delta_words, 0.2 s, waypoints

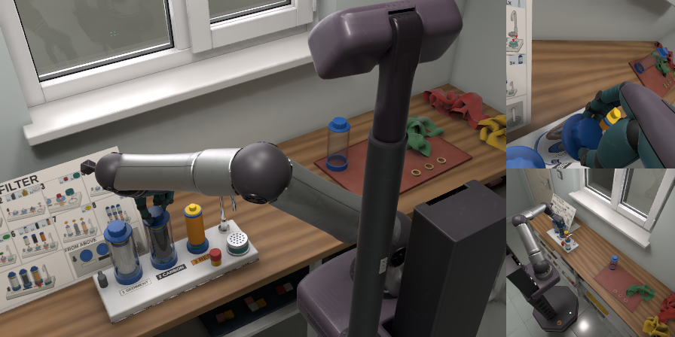R -272 868 974, -1 100 0, 43 0 90, 33, tips 9 21 124, 24 68 125, 6 71 126, -10 43 56, -22 42 51. Base. Camera 1868, -2 61 79, 100 4 0

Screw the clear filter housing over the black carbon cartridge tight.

R right 1 near 1 tipnear 1 cw 16 tipright 1 close 15t511521495i498493498m500490496r500500500l501499501 B500500500
